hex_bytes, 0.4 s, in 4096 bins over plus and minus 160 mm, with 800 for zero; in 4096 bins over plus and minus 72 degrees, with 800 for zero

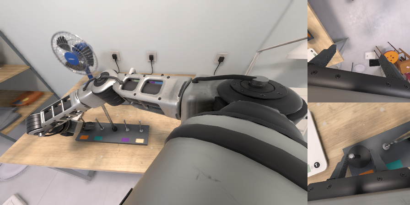R -357 475 298, 12 86 50, 97 0 -23, 55. L -510 125 -139, 0 100 0, -63 0 -78, 110. Base. Head -51 45. Camera 521, 0 71 71, 100 0 0

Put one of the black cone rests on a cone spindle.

7C980385D7FC8017FF969800800800800800800000800800800800800
